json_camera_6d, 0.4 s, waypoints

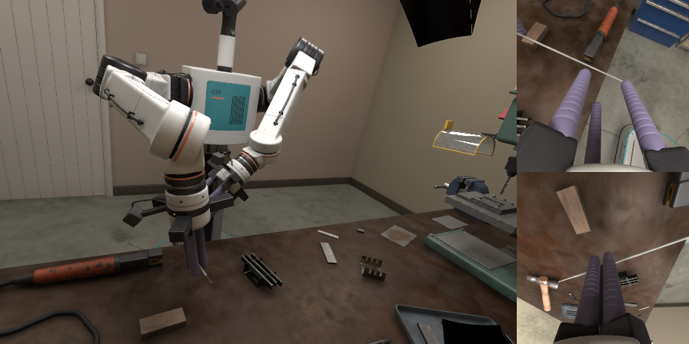R -115 171 495, 2 94 35, -87 -16 46, 8. L -151 96 664, -69 68 -25, -71 -59 38, 55. Camera 432, 14 -93 -35
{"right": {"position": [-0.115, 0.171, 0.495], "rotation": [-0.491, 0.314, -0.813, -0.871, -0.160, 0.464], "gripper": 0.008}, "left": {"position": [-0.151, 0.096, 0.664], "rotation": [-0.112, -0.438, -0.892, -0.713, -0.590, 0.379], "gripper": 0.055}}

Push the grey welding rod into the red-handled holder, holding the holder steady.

{"right": {"position": [-0.120, 0.163, 0.487], "rotation": [-0.206, 0.339, -0.918, -0.978, -0.096, 0.183], "gripper": 0.000}, "left": {"position": [-0.170, 0.102, 0.640], "rotation": [-0.298, -0.598, -0.744, -0.646, -0.448, 0.618], "gripper": 0.055}}
